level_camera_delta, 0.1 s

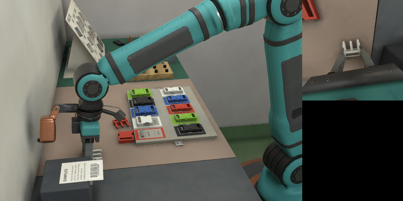R -188 598 808, -13 99 -4, 26 0 -96, 47. Camera 614, 0 47 88, 100 1 0

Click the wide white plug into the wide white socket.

R502473502500503501484
